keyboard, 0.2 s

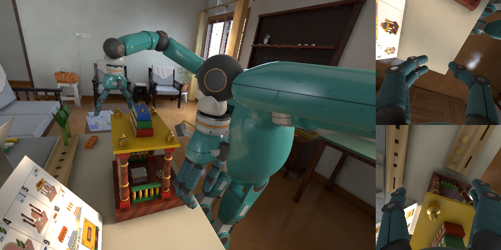R -273 253 692, -3 100 4, 69 -1 72, 126, tips 0 -75 146, 12 74 147, -12 74 147. L 56 266 283, 0 100 0, 72 0 69, 40, tips 0 29 145, 12 -28 146, -12 -28 146. Base. Camera 539, 5 38 92, 99 -12 0

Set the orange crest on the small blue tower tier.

R> a29 f25 w23 i1 q9 j1 L> x1
